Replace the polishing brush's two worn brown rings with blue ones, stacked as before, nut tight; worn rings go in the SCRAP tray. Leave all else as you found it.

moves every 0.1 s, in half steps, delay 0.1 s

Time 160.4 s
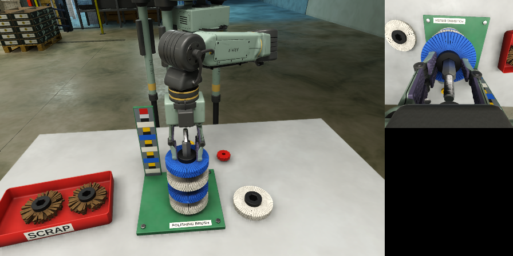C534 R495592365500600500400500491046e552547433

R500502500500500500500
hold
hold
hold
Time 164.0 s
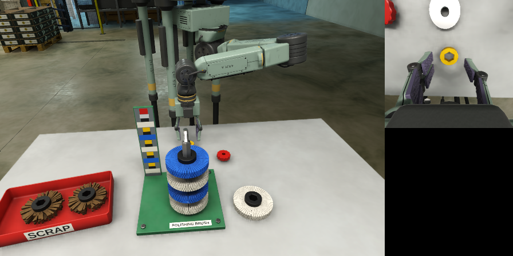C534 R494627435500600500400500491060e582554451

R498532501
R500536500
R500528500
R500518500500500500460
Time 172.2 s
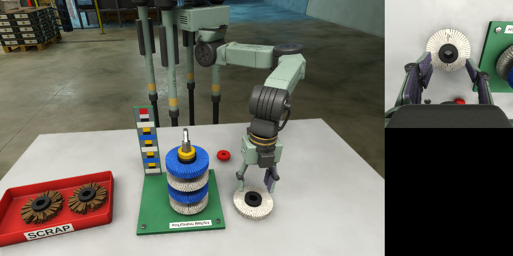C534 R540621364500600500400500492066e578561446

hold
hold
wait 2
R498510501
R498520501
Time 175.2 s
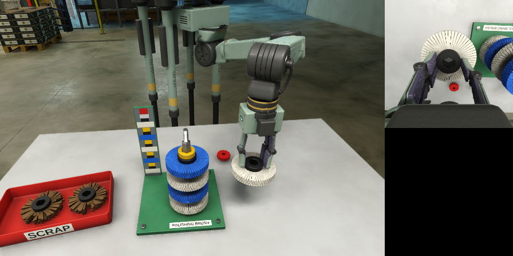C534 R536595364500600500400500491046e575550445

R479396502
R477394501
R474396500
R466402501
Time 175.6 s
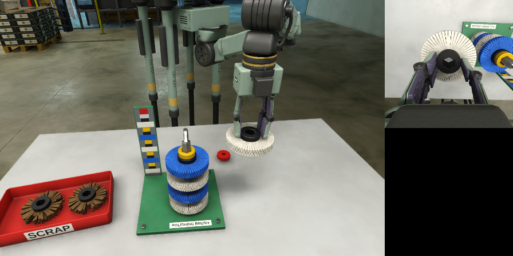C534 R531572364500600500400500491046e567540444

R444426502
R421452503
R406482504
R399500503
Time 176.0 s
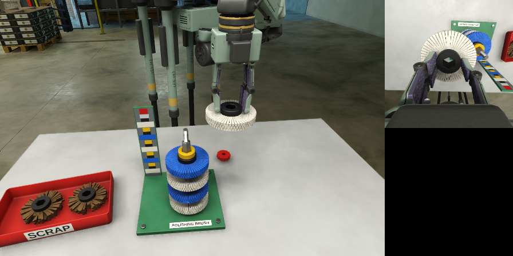C534 R517558365500600500400500491046e555532441

R404512503
R415518503
R441516503
R464510502
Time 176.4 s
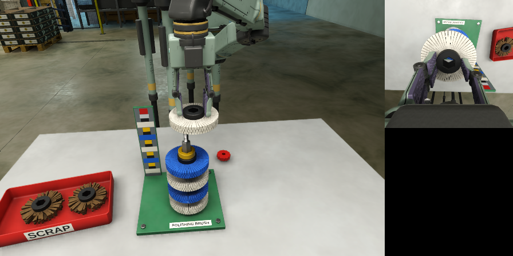C534 R498561365500600500400500491046e544532437

R483504501
hold
R500500500
hold
R501502502
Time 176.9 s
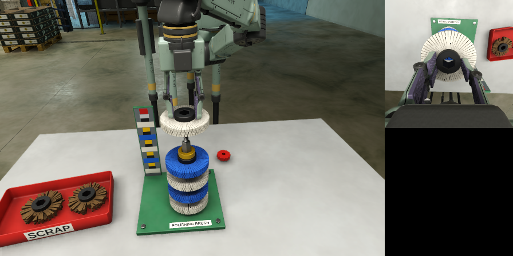C534 R495562365500600500400500491046e542533436

R501510502
R501522502
R501540502
R501552502
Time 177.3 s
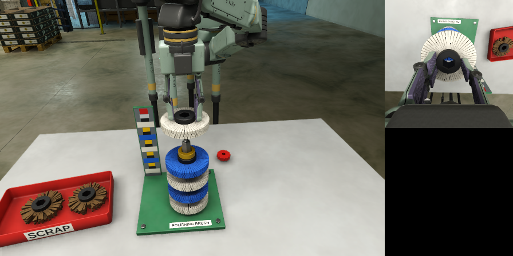C534 R495564366500600500400500491046e543534436

R500550500
R500542500
R500534500
R500532500
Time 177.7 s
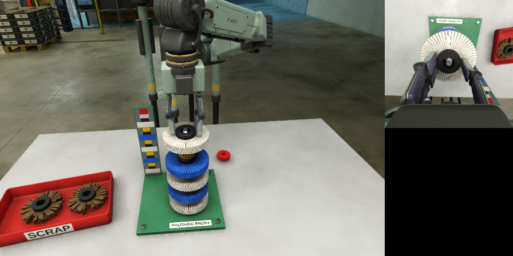C534 R495575366500600500400500491046e548538435

R500524500
R500516500
R500508500
R500504500500500500517
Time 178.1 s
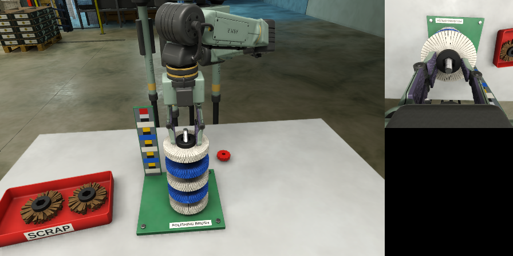C534 R495580366500600500400500491046e550541434

R500502500
R500502500
hold
hold
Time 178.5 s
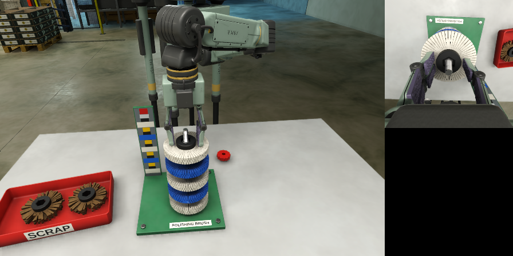C534 R495581366500600500400500491058e550541434

hold
hold
hold
R500488500
R500472500
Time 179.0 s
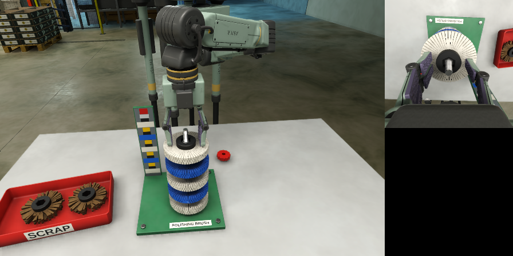C534 R495581366500600500400500491064e550541434

R501450502
R501436502500500500507
R500440511500494500500
R500462520500486500500
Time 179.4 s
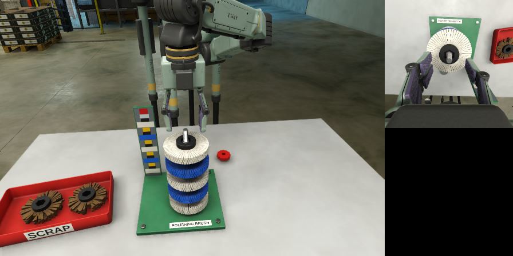C534 R495570366500600500400500490066e547537435

R504478531500478500500
R505490543502472499500
R504500550502466499500
R505506552500464500500
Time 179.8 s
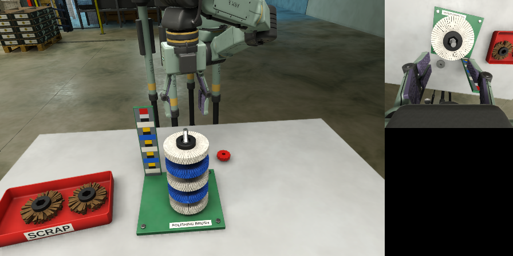C534 R495565374500600500404500473070e550533438

R505516554501462502500
R505526554501462502500e542490528
R505536554502464499500
R505546554502464499500e541516515
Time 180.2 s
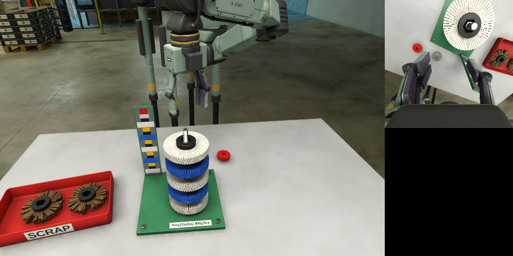C534 R496570386500600499416500446070e560531444

R505560552503464501500e547536509
R505572552501464502500e543534510
R505584552500464500500
R503590549500466500500
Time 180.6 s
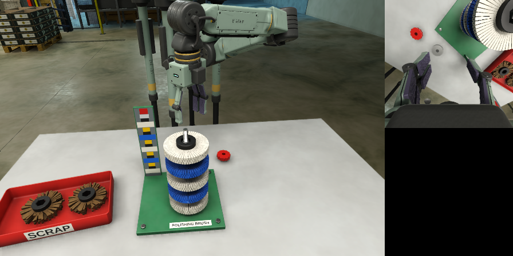C534 R497584397500600499433499426070e570536448

R504596546503468501500
R505596543503472501500
R504596540500472500500
R502598540500472500500
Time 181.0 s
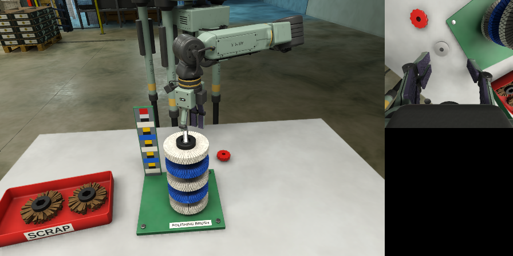C534 R498605407500600500452500412071e576541450

R502592532501478502500
R502582521501486502500
R503560512
R500534504500498500500
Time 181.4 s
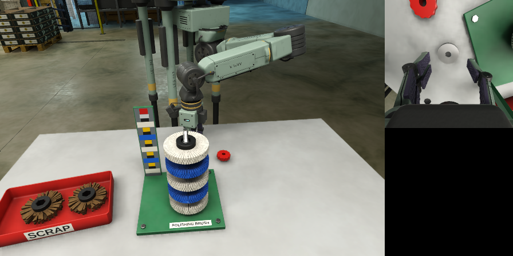C534 R498624413500600500465500406070e580548450

R500516500
hold
R500500500
hold
R500500500
R500508500
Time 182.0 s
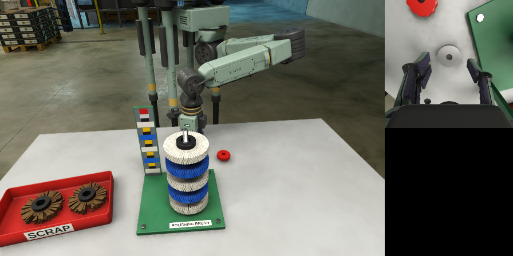C534 R498627414500600500466500406071e580550450

R500520500
R499530498
R499534498
R500530500
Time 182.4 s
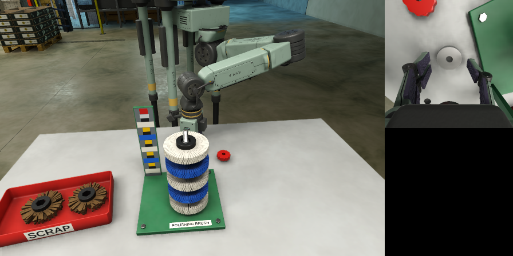C534 R498631414500600500466500406071e579552449

R500520500500500500460
R500510500500500500460
R500504500500500500460
R500500500500500500460
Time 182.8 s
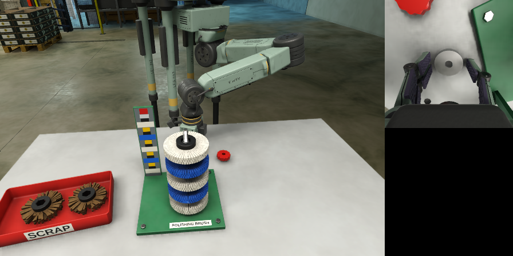C534 R498636413500600500466500406065e579554448

R500500500500500500460
R500500500500500500490
R500500500500500500490
R500500500500500500490
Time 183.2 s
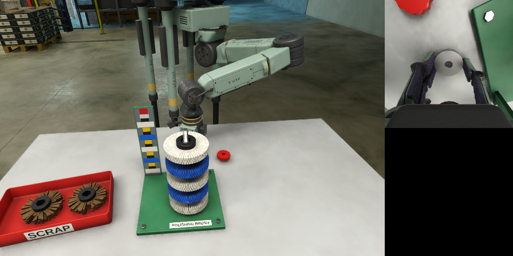C534 R498636413500600500466500406052e579554448

hold
hold
R500488500
R500470500
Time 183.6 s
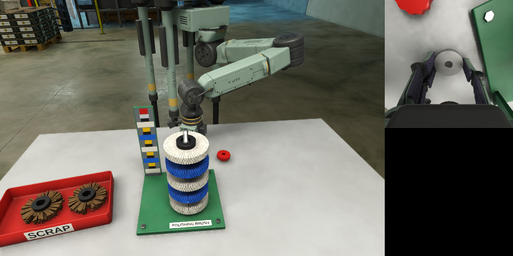C534 R498636413500600500466500406052e579554448

R502444499
R501422497500498500500
R499404492500494500500
R498396486500492500500
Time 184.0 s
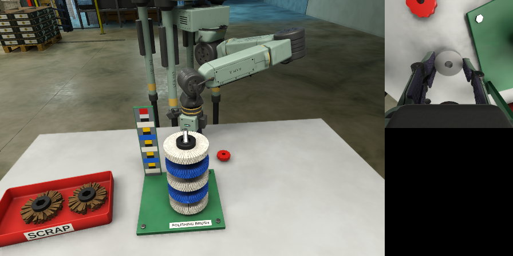C534 R498625413500600500466500406052e580549450

R498396479502488499500e491472504
R498394475502484499500e487486495
R497396471500482500500e481476495
R496396465499478498500
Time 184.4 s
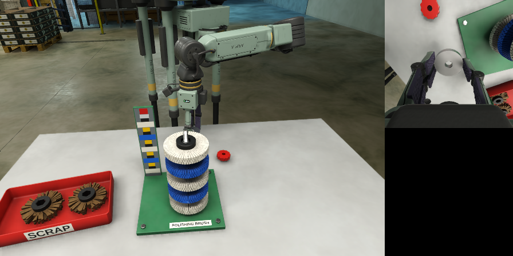C534 R498602409500600500475500403052e578542451

R497400456499472498500
R495406448500468500500e463472485
R494420444500466500500e461492475
R495434441500464500500e456486477
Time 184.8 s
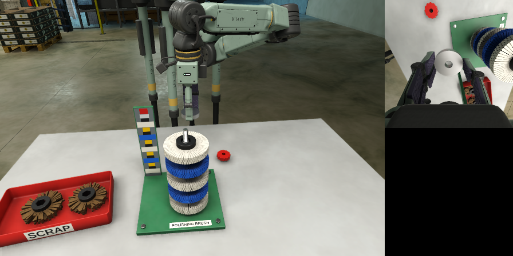C534 R497579400500600500495500400052e571534450

R495452441499464498500e454478484
R494460440497462499500e454480483
R494476440497462499500e456488482
R495486437498462501500
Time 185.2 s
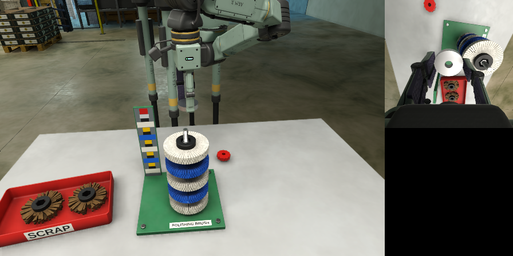C534 R496567387500600501522501402052e561531445

R496494439498462501500
R496500439497462499500
R496506443499464498500
R496508450499470498500
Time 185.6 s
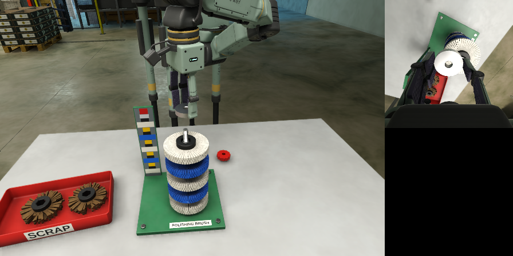C534 R495565374500600500549500413052e551530440

R497506462497478499500
R497504477498486501500
hold
R501502497
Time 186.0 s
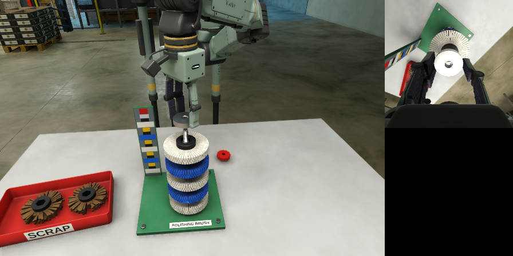C534 R495566366500600500564500423052e543531437

hold
hold
R498510501
R498520501
